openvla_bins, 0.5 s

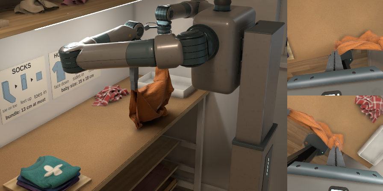R 96 -144 2018, 0 93 37, 7 -37 93, 4. L -42 -38 1836, 0 93 38, 56 -31 77, 2. Base. Camera 892, -1 -93 -37

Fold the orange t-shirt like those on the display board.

133 122 110 129 117 124 12 143 130 107 128 118 123 0 128 128 128
